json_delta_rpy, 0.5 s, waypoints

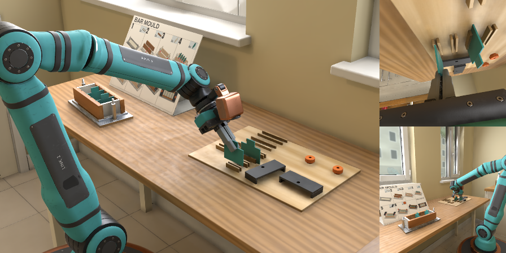R 459 -92 861, 20 -71 -68, 96 27 0, 2. Camera -245 -1209 1561, 41 80 -43, 88 -47 -3

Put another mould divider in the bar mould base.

{"arm": {"position": {"x": -22.3, "y": 74.2, "z": 79.2}, "rotation": {"roll": 0.2, "pitch": 0.1, "yaw": 10.4}, "grip": 0.00}}
